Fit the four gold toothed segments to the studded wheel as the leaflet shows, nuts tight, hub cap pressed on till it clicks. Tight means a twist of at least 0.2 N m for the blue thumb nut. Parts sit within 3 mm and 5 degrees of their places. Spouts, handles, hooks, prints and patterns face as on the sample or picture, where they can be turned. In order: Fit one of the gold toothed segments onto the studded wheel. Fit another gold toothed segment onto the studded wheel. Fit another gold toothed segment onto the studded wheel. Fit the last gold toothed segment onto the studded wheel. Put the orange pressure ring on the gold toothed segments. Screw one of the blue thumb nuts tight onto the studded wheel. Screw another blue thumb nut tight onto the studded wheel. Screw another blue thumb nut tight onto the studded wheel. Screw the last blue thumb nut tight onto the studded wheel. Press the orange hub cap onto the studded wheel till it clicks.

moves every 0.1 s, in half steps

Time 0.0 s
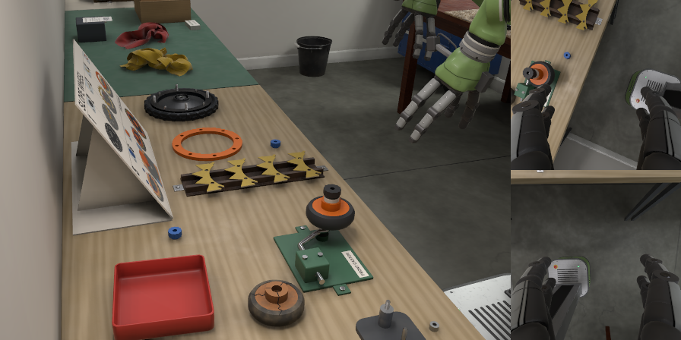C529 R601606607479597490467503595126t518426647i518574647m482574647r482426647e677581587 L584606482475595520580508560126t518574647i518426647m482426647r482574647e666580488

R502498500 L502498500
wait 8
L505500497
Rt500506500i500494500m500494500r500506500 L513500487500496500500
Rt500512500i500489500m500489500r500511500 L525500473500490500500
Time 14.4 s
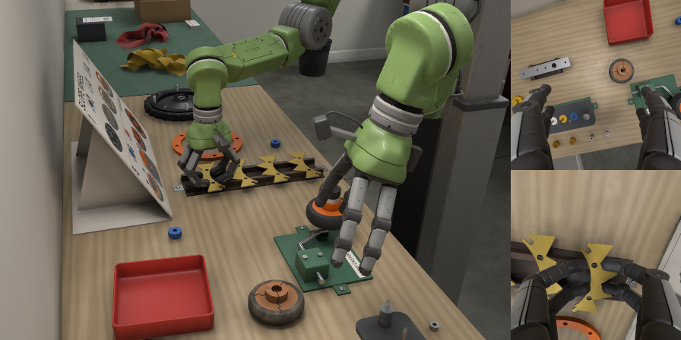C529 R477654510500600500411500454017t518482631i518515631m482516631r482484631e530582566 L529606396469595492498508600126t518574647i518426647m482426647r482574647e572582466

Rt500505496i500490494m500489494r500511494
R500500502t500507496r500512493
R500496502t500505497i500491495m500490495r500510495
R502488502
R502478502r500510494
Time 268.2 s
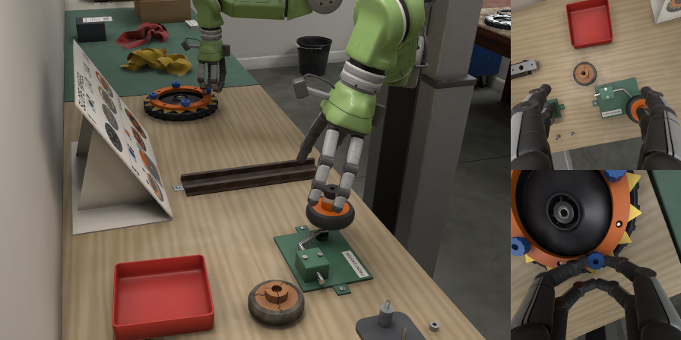C529 R471645630501600500536500593019t518483646i518517646m482505641r482495641e547575627 L525606430469595491497508600126t518574647i518426647m482426647r482574647e567581500

R491498490500604500500t500521492i500471487m500486494r500513494
R491498492500602500500t500520492i500473488m500488494r500512495
R489500494500604500500t500518492i500475489m500490495r500510495
R486500498502604500500t500516493i500479491m500494497r500506497
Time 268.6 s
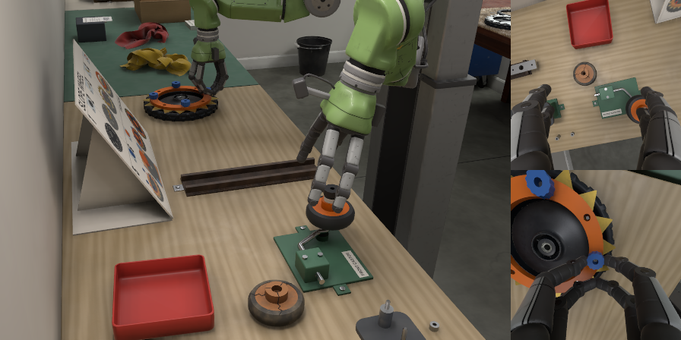C529 R468645627500600499591500541019t518482647i518517646m482505642r482494642e545578627 L525606430469595491497508600126t518574647i518426647m482426647r482574647e567581500

R486500500500604500500t501512495i500484494m500498499r500502499
R487500504500604500500t501510496i500487495m500501500r500499500
R487500506500604498500t501509497i500487496m500501501r500499501
R488500508500602498500
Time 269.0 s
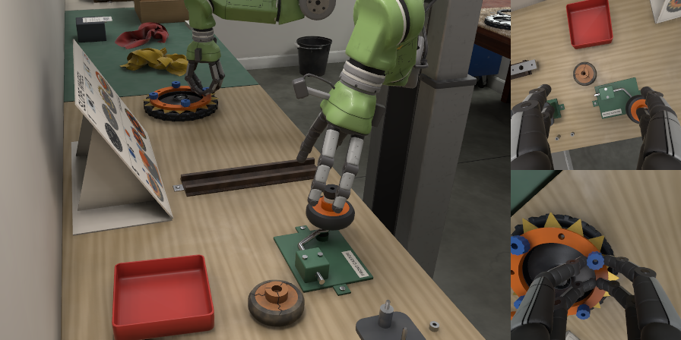C529 R465645627500600500594499465020t518482647i518518647m482507643r482493643e542579627 L525606430469595491497508600126t518574647i518426647m482426647r482574647e567581500

R490500512500602500500t500512496i500484494m500497499r500503499
R491500515500604500500r500503499
R493500515500604500500t500510496i500486495m500499499r500501499
R497500518500604500500t500509497i500488496m500501500r500499500
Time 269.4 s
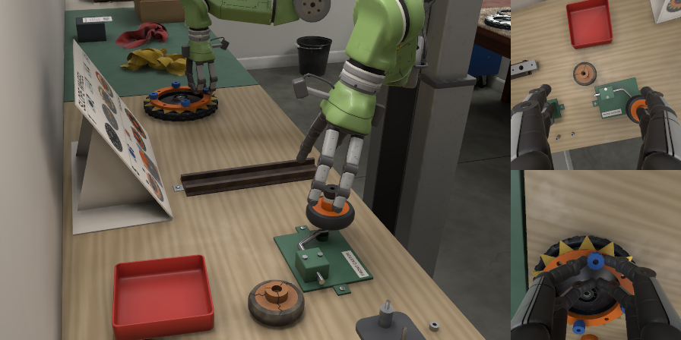C529 R462645629500600500543500410020t518482647i518518647m482507643r482493643e539581627 L525606430469595491497508600126t518574647i518426647m482426647r482574647e567581500

R499500518500604500500i499489497m500502501r500498501
R503500517500602500500t501508497i499488496
R505500517500602500500i499488496m500501500
R508500515500604498500i499488496
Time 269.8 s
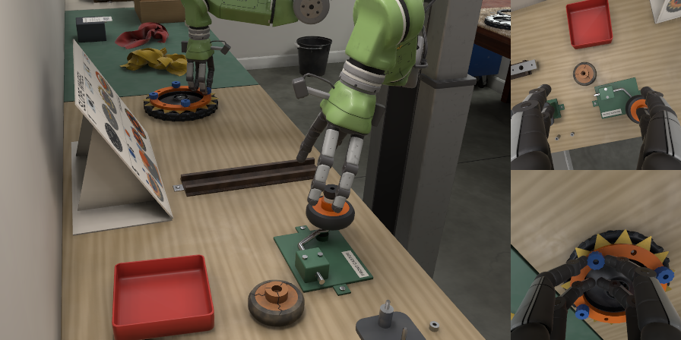C529 R462645633500600500468500405020t518482647i518519647m482508644r482491644e539582627 L525606430469595491497508600126t518574647i518426647m482426647r482574647e567581501

R512500514500604498500i499488496m500501500
R514500513500602500500
R514500511500602500500t500509497i499486495m500499500r500501499
R515500507500594500500t500506498i500491497
